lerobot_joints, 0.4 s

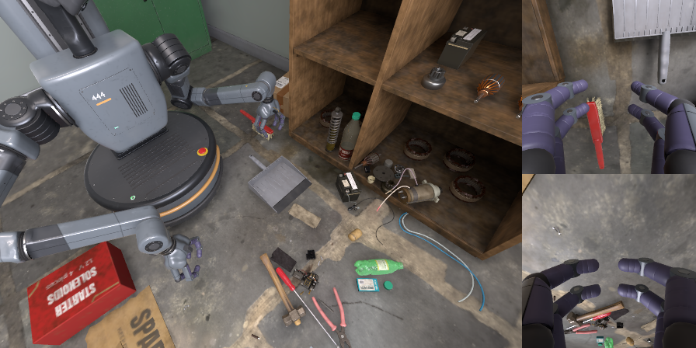R joints 68 58 -105 123 55 -61 -63, 505 -134 119, 11 13 -99, -75 67 0, 26, tips 22 -23 156, 22 23 156, -22 23 156, -22 -23 156. L joints -39 5 43 135 31 -103 58, 217 542 155, 3 0 -100, -11 -99 0, 69, tips 22 44 176, 22 -44 176, -22 -44 176, -22 44 176. Torso joints 15. Camera 932 -77 1019, -49 36 -80, 67 73 -9
{"right_j1.pos": 68.4, "right_j2.pos": 57.7, "right_j3.pos": -105.4, "right_j4.pos": 123.4, "right_j5.pos": 55.5, "right_j6.pos": -60.8, "right_j7.pos": -63.5, "right_grip.pos": 17, "right_thumb_x.pos": 22.1, "right_thumb_y.pos": -22.8, "right_thumb_z.pos": 156.0, "right_index_x.pos": 22.1, "right_index_y.pos": 22.8, "right_index_z.pos": 155.8, "right_middle_x.pos": -22.1, "right_middle_y.pos": 22.6, "right_middle_z.pos": 155.8, "right_ring_x.pos": -22.1, "right_ring_y.pos": -22.7, "right_ring_z.pos": 155.8, "left_j1.pos": -38.7, "left_j2.pos": 4.8, "left_j3.pos": 43.4, "left_j4.pos": 135.0, "left_j5.pos": 30.8, "left_j6.pos": -103.5, "left_j7.pos": 57.9, "left_grip.pos": 46, "left_thumb_x.pos": 22.0, "left_thumb_y.pos": 44.3, "left_thumb_z.pos": 175.6, "left_index_x.pos": 22.1, "left_index_y.pos": -44.1, "left_index_z.pos": 175.5, "left_middle_x.pos": -22.1, "left_middle_y.pos": -44.5, "left_middle_z.pos": 175.9, "left_ring_x.pos": -22.1, "left_ring_y.pos": 44.1, "left_ring_z.pos": 175.5, "t1.pos": 15.2}

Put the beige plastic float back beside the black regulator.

{"right_j1.pos": 68.3, "right_j2.pos": 57.6, "right_j3.pos": -105.4, "right_j4.pos": 123.2, "right_j5.pos": 55.4, "right_j6.pos": -60.6, "right_j7.pos": -63.5, "right_grip.pos": 18, "right_thumb_x.pos": 22.1, "right_thumb_y.pos": -22.7, "right_thumb_z.pos": 155.9, "right_index_x.pos": 22.1, "right_index_y.pos": 22.2, "right_index_z.pos": 155.7, "right_middle_x.pos": -22.1, "right_middle_y.pos": 22.9, "right_middle_z.pos": 155.9, "right_ring_x.pos": -22.1, "right_ring_y.pos": -22.2, "right_ring_z.pos": 155.7, "left_j1.pos": -32.6, "left_j2.pos": 13.3, "left_j3.pos": 34.1, "left_j4.pos": 131.6, "left_j5.pos": 31.6, "left_j6.pos": -101.1, "left_j7.pos": 67.4, "left_grip.pos": 46, "left_thumb_x.pos": 22.0, "left_thumb_y.pos": 44.5, "left_thumb_z.pos": 175.6, "left_index_x.pos": 22.1, "left_index_y.pos": -44.5, "left_index_z.pos": 175.6, "left_middle_x.pos": -22.1, "left_middle_y.pos": -44.8, "left_middle_z.pos": 176.0, "left_ring_x.pos": -22.1, "left_ring_y.pos": 44.5, "left_ring_z.pos": 175.6, "t1.pos": 16.5}
